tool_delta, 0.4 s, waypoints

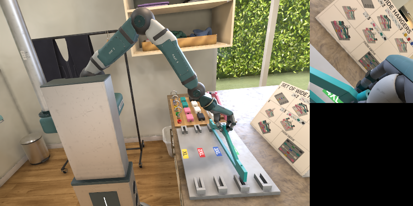R 279 461 692, 5 99 -12, 100 -6 -3, 8, tips 15 35 124, 21 57 126, 4 59 125. Base. Camera 603, -4 39 92, 99 10 0

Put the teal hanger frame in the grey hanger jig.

R501500505500500500492t501508498i500494498m500498499 B500500500
